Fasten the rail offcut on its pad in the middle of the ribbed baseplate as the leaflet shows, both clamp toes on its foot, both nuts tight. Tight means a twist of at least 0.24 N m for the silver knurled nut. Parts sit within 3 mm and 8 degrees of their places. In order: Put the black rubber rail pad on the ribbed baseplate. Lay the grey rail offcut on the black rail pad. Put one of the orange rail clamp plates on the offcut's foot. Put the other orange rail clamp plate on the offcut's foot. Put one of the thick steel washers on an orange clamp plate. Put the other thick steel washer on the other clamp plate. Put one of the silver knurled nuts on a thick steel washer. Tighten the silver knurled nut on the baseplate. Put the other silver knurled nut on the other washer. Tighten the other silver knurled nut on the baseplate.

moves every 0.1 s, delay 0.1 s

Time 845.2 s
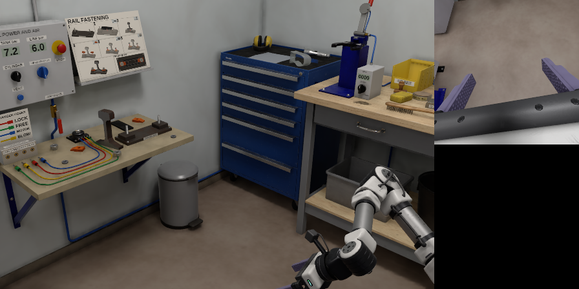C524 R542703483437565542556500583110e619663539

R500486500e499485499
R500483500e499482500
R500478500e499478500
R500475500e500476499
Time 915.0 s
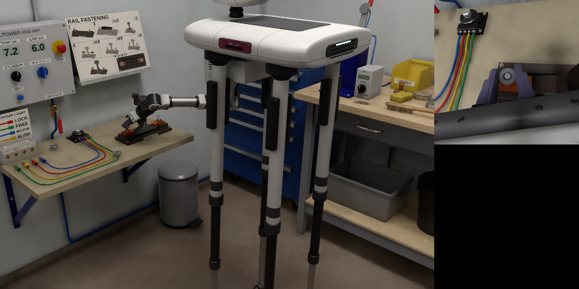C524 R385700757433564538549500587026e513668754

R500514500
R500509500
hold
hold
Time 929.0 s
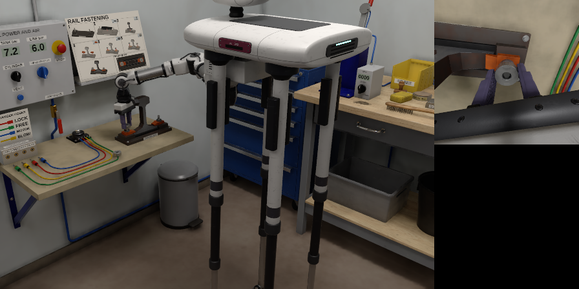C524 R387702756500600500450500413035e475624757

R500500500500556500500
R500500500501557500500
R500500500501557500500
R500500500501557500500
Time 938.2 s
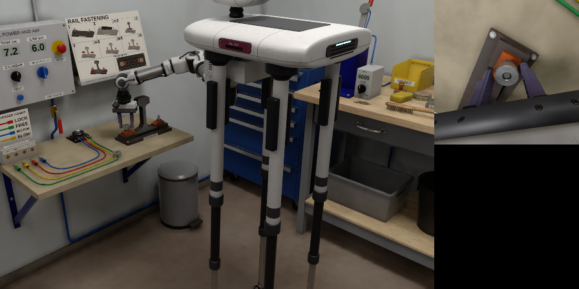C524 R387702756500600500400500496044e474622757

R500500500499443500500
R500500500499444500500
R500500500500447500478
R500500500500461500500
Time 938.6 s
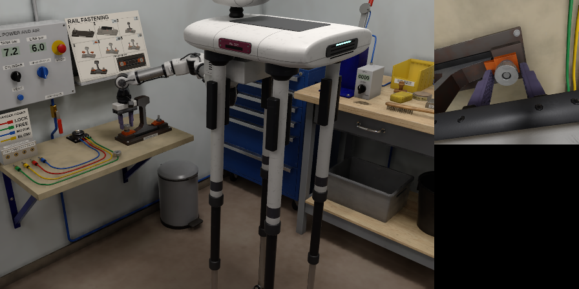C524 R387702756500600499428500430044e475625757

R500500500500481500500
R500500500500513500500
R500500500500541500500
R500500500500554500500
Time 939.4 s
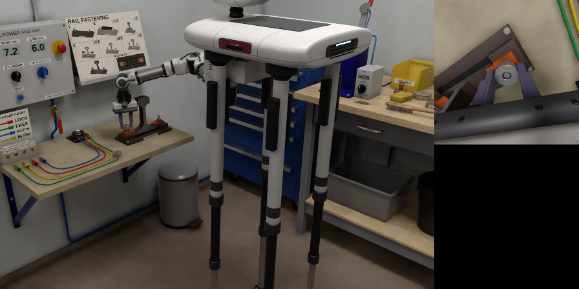C524 R387702756500600500405500468035e475623757

R500501500500557500500
R500501500500556499500
R501501500500556499500
R501501500500557500500
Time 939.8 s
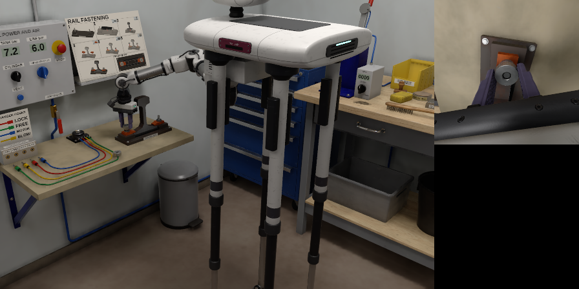C524 R386702756499600500413500548035e474620756

R501501500500557499500
R501501500500557499500
R501501500500557499500
R501501500500556499500
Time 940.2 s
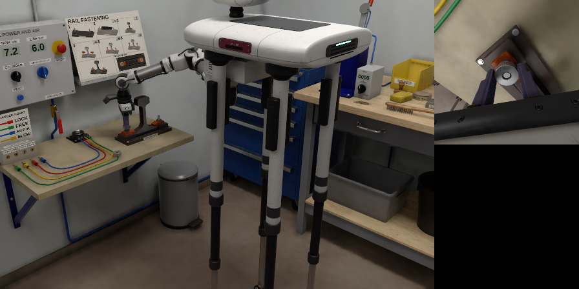C524 R386702756499600500477500597035e473617755

R502501499500556499500
R502501499500557499500
R502501499500557499500
R502501499500557499500
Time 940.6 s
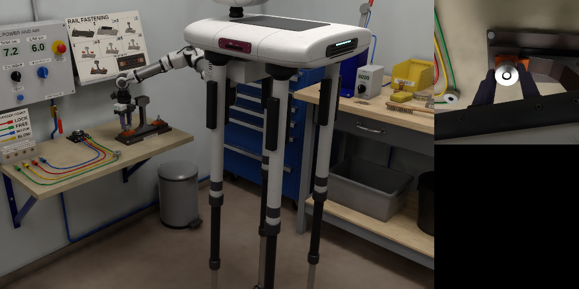C524 R386702756499600500557500582035e472613754

R502501499500554499510
R502501499500539499509
R502501499500522499500
R501501499500510499500
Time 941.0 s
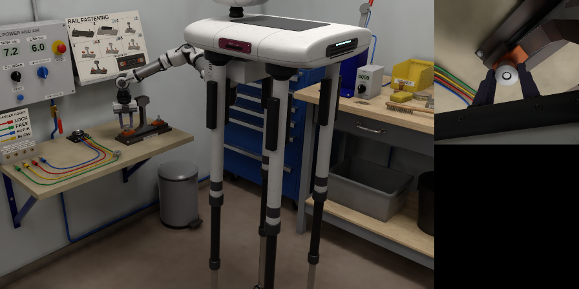C524 R386702756499600500597501523035e471610753

hold
hold
hold
hold
hold
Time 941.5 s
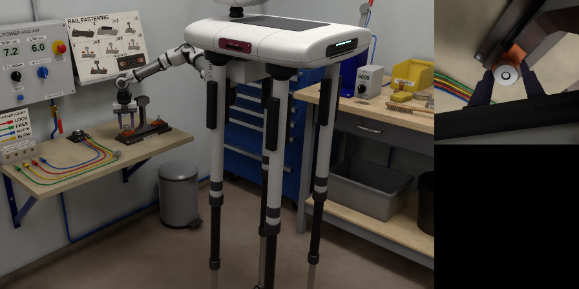C524 R387702756500600500599500514044e470610753

R500500500500477500500
R500500500500454500500
R500500500499444500500
R500500500499443500500
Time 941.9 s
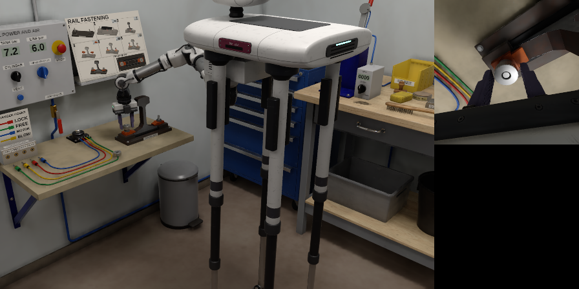C524 R387702756500600500584500554044e471611753

R500500500500443500500
R500500500500444500500
R500500499499444500500
R500500500499443500500
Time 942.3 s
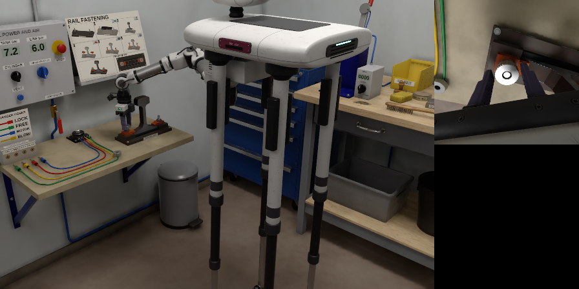C524 R387702756500600500516500599044e472615755

R500500500500443501500
R500500501500444500500
R500500500500444500500
R499500499499443500500
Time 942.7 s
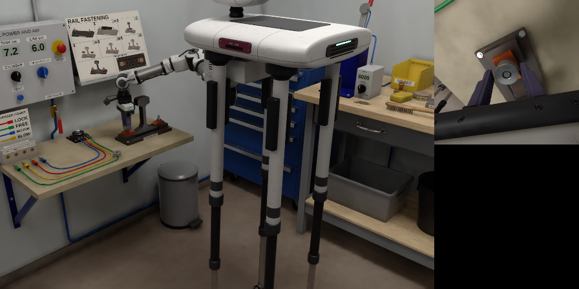C524 R387702756500600500438500578044e474619756

R500500500500443500500
R500500500500443500500
R500500500500444500500
R500500500499444500500
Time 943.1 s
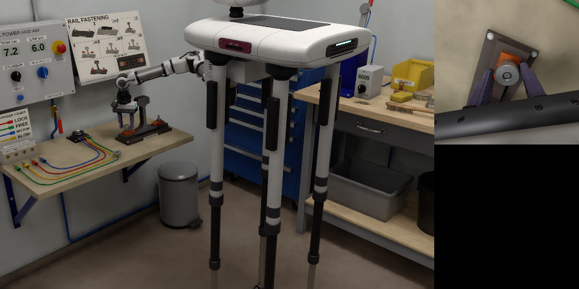C524 R387703756500600500400500506044e475622757

R500500500499443500500
R500500500500446500478
R500500500500461500500
R500500500500481500500
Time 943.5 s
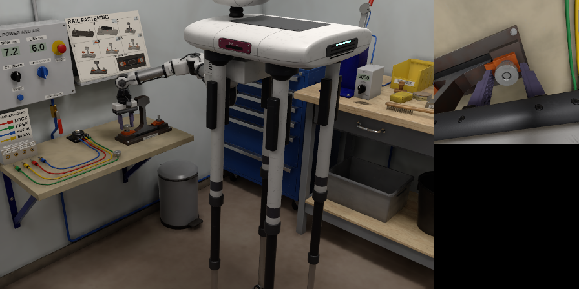C524 R387702756500600500425500433044e475625757

R500500500500513500500
R500500500500541500500
R500500500500555500500
R500500500500557500500
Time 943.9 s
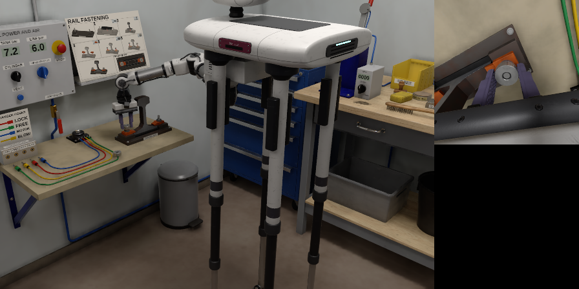C524 R387703756500600499414500449035e475624757

R500500500500557500500e497489498
R500500500501557499500
R500500500501556499500
R501500500500556500500
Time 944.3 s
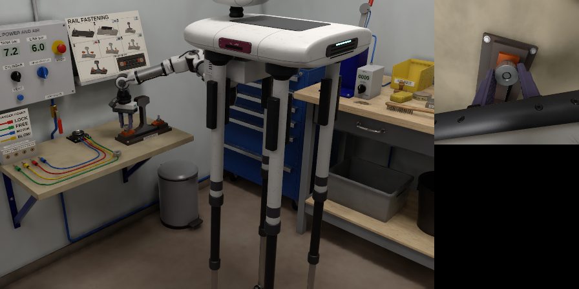C524 R386703756500600500408500539035e474621756

R501500500500557500500
R501500500500557500500
R501500500500557499500
R501500500500557499500
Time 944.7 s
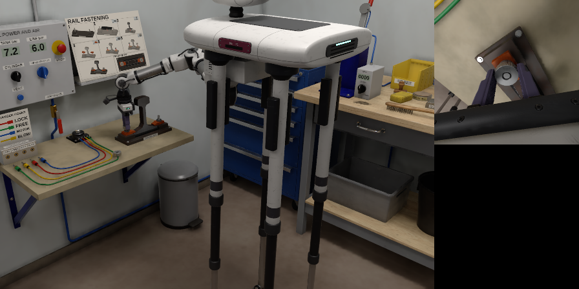C524 R386703756499600500458500591035e473618756

R501500500500556499500
R502501499500556499500
R502501499500557499500
R502501499500557499500
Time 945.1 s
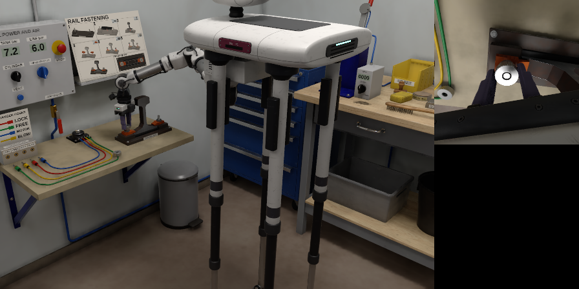C524 R386703756499600500548500588035e472615755

R502501499500557499500
R502501499500554499510
R502501499500539499509
R502501499500522499500
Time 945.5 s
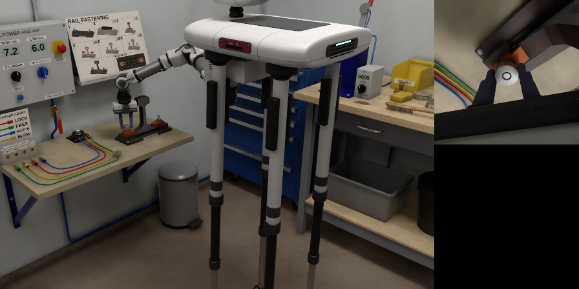C524 R386703756499600500596501527035e471611753

R501501499500510499500
hold
hold
hold
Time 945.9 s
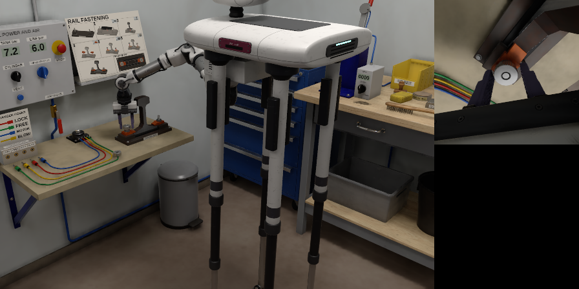C524 R387703756500600500599500514044e470610753

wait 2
R500500500500478500500
R500499500500456500500
R500500500500447500500
R500500500499447500500
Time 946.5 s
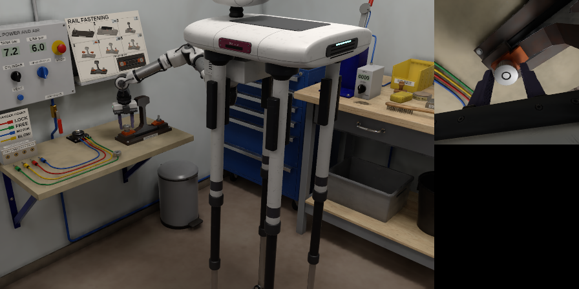C524 R387703756500600500590500544044e471611753

R500500500499446500500
R500500500500446500500
R500500499500447500500
R500500500500447500500
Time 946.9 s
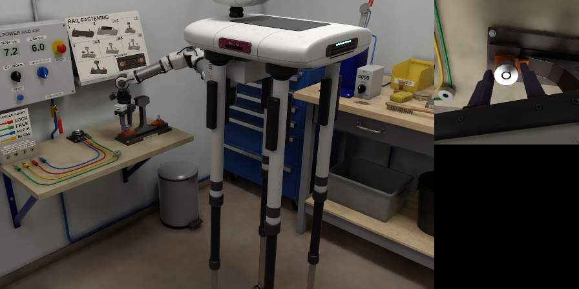C524 R387703756500600500532500595044e472615755

R500500500499446500500
R500500500499446500500
R500500500500447500500
R500500500500447500500
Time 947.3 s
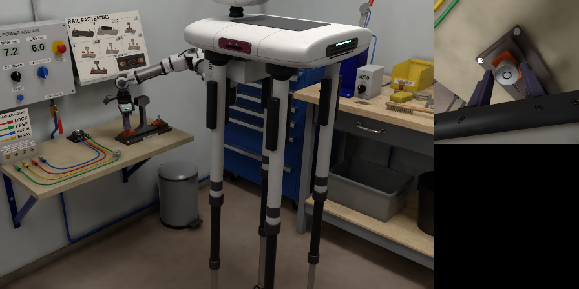C524 R387703756500600500464500593044e473619756

R500500500500446500500
R500500500499446500500
R499500500499447500500
R500500500500447500500
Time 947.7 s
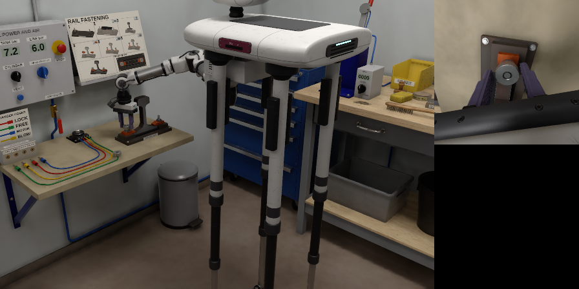C524 R387703756500600500405500531044e474621757

R500500500500446500500
R500500500500446500500
R500500500500447500500
R500500500500451500500
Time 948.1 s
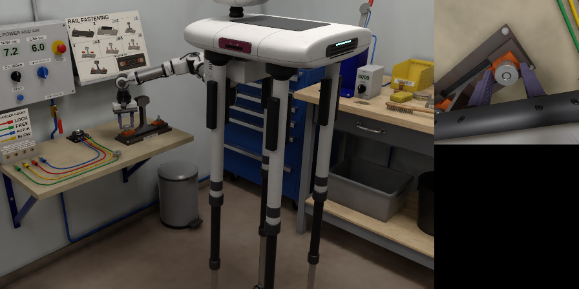C524 R387703756500600500411500454044e475624757

R500500500500468500500
hold
hold
R500500500500500500478
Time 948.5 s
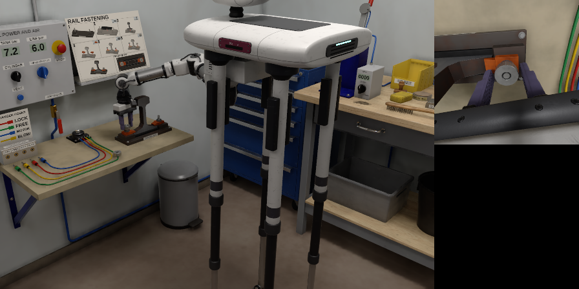C524 R387703756500600500442500418044e475625757

hold
hold
hold
hold
hold
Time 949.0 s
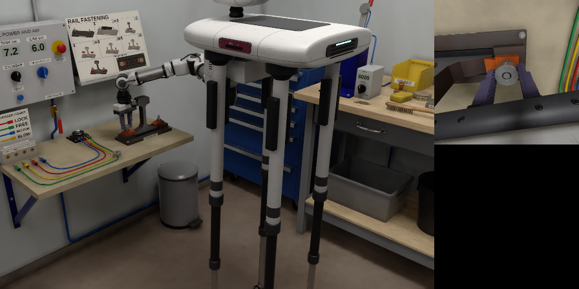C524 R387703756500600500442500418034e475625757

R500500500500504500500
R500500500500522500500
R500500500500542500500
R500500500500552500500
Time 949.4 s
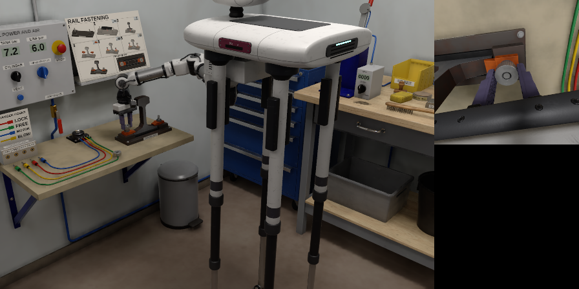C524 R387703756500600500432500427034e475625757

R500500500500554500500
R500500500500554500500
R500500500500553500500
R500500500500553500500
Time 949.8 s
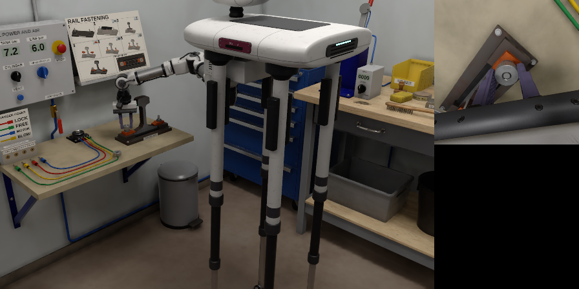C524 R387703756500600500401500486034e475623757

R500500500500554500500e498490498
R501500500500554500500
R501500500500554500500
R501500500501554500500
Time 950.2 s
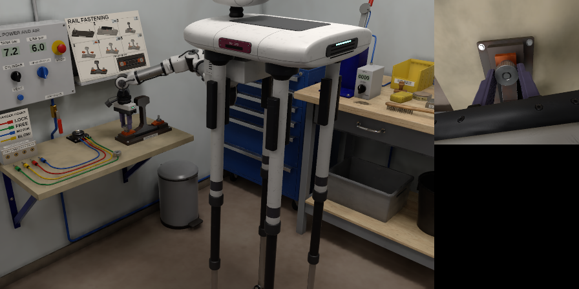C524 R386703756500600500426500568034e474620756

R501500500501554499500
R501500500500554499500
R501500500500553500500
R501500499500553500500
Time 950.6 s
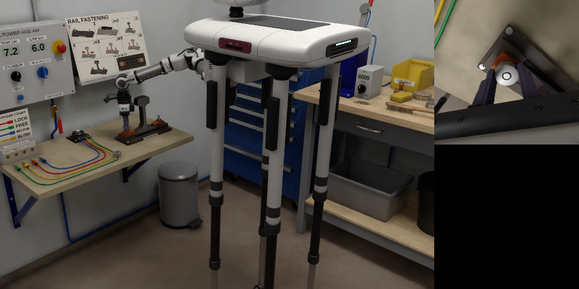C524 R386703756500600500497500600034e473617755

R502501499500554499500
R502501499500555499500
R501501500500552499500
R500501500501534499500
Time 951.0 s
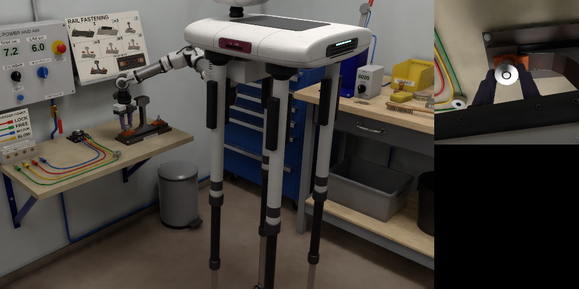C524 R387703756500600499567501574036e472614754

hold
R500500500501503500500
hold
hold
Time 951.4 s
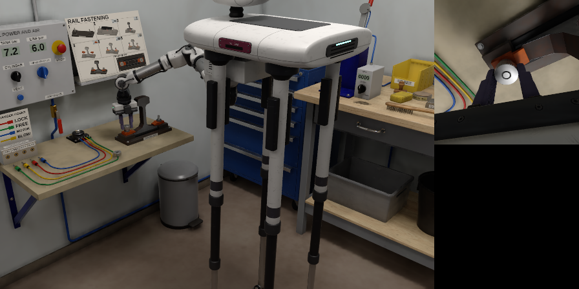C524 R387703756500600500586500551034e471612754

R500500501500514500500
R500500501500525500500
R500500501500521500500
R501500500501510499500
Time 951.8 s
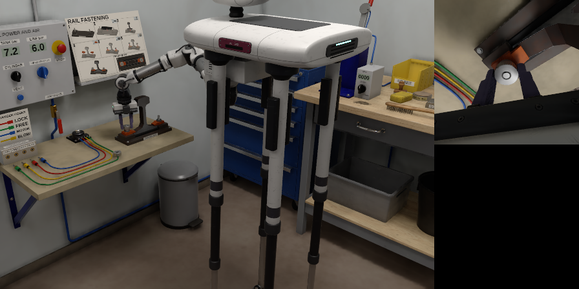C524 R386703756499600500595501533035e471612754

hold
hold
R501500500500501500513
hold
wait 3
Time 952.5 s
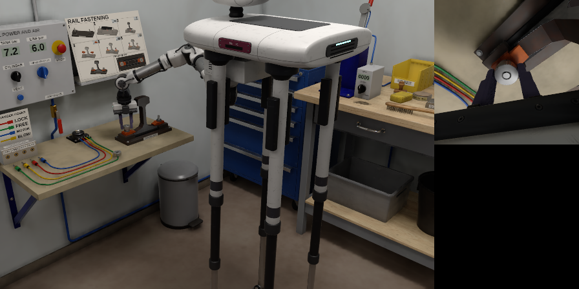C524 R386703756499600500596500529035e471611753

hold
hold
hold
R500489500
R500477499
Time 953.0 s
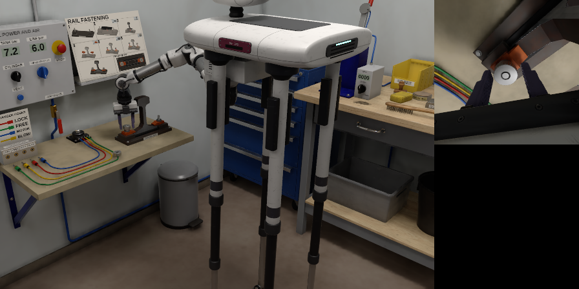C524 R387703756500600500596500528048e471611753

R499465496500495500500
R498462490500489500518
R497477474500482499500
R496498458500476499500
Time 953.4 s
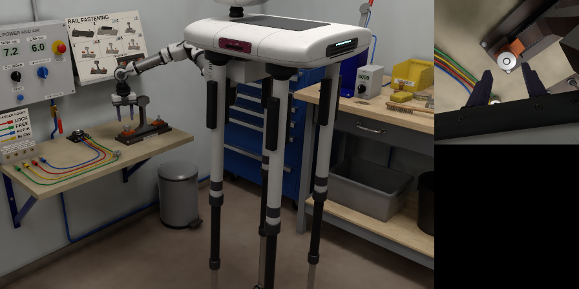C524 R386692755499600500594500533048e473604752

R495513450500472500500
R495517449499472500500
R496519450499472500500
R495519451500473500500
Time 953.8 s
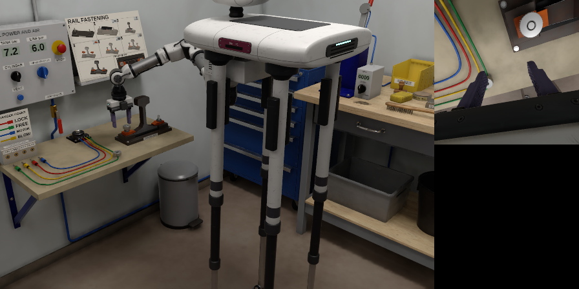C524 R385693734500600500573500568066e469604750

R496521455500474500500
R496521461499476500500
R497520473499482500500
R498516485500488500500
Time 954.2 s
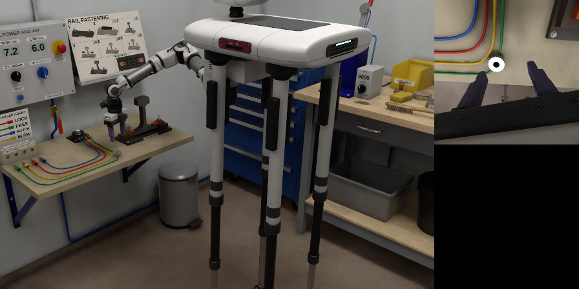C524 R383701715500600500542500591066e460609748

R500509494500494500500
hold
hold
R500500500
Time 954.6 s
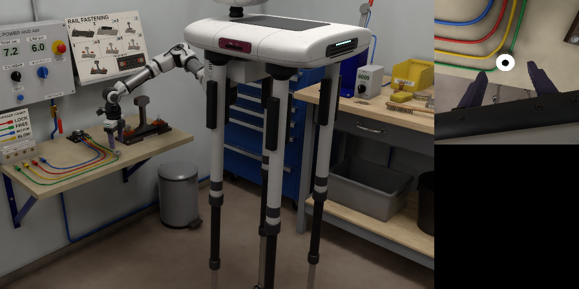C524 R383706711500600500532500595066e458612747

R500502500500500500487
R499509499
R499516499
R499520499
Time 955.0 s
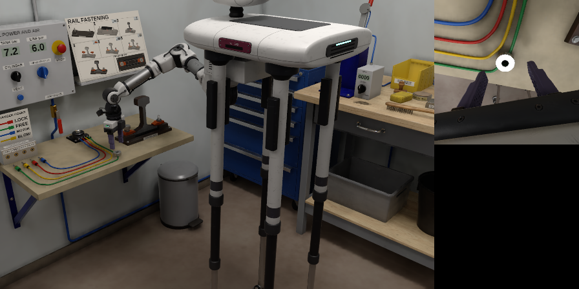C524 R383707711500600500532500595066e457613747

R499520499
R499518499
R500515499
hold
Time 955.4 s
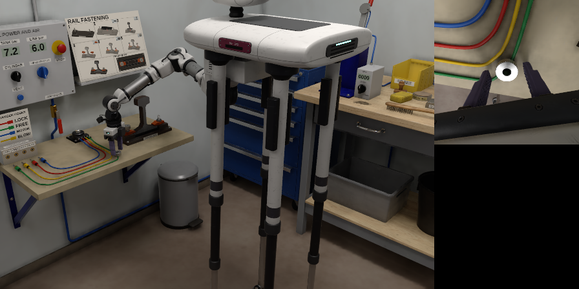C524 R382716711500600500532500595053e455618747

R500502500
R500500500
hold
R500500500500500500460
R500500500500500500460
R500500500500500500460
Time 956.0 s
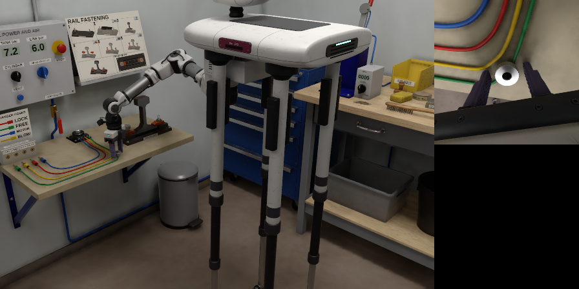C524 R382718711500600500532500595053e455619747

hold
R500500500500500500460
R500500500500500500490
R500500500500500500490
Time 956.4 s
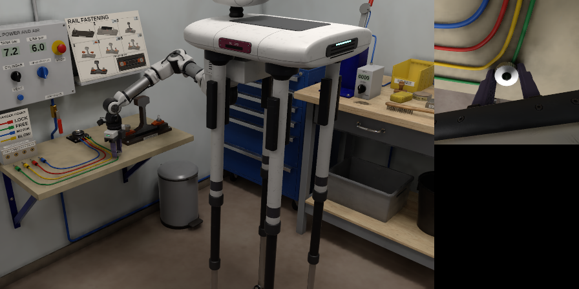C524 R382718711500600500532500595035e455619747

R500500500500500500490
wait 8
R500488500
R502477502500499500500
R511468511500496500500
R521466520500494500500
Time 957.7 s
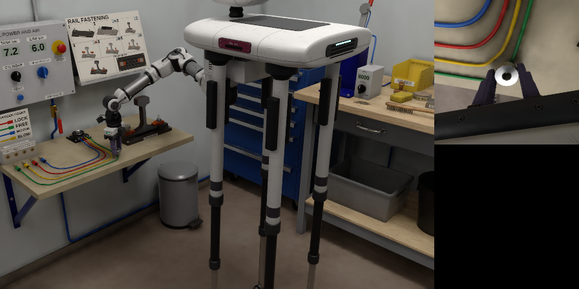C524 R382715711500600500532500595035e456616747

R529469528500493500500
R533474531499493500500
R536479534499493500500
R537482535500493500500e550498513
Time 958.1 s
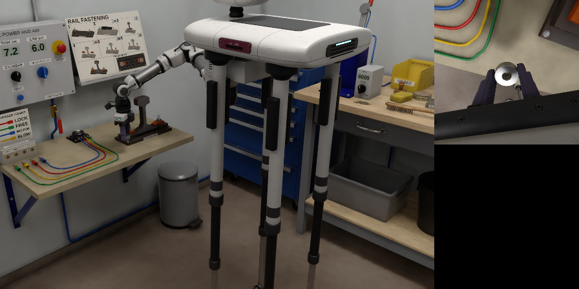C524 R394700722499600500522500598035e472607752

R537483536500493499500e551503512
R537485538500492499500
R535486539500492500500
R534487540500492500500
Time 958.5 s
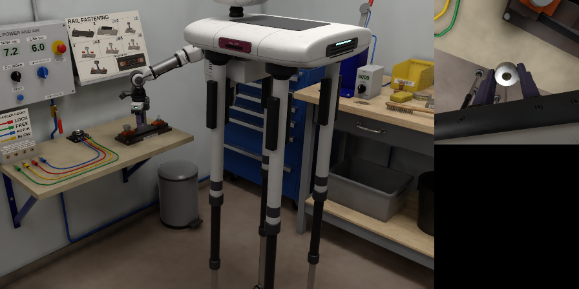C524 R407694736500600500513500599035e493605757

R531487542500491500500
R528488545500491499500
R524489547500491499500
R519490549500490500500
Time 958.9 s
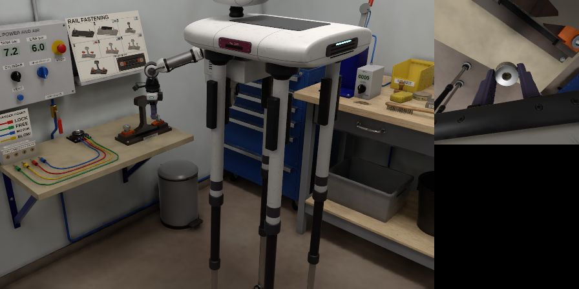C524 R421688753499600500499500600035e510604757

R512491552500490500500
R504493553501490500500
R495496550501491500500
R489500544501492500500
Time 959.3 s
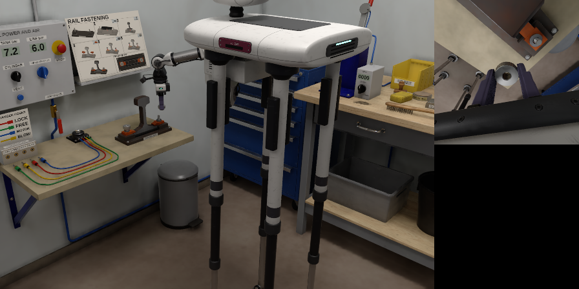C524 R428683778500600499483500599035e515607757

R488505532500494500500
R490509518500496500500
R494506508501498500500
R498502502
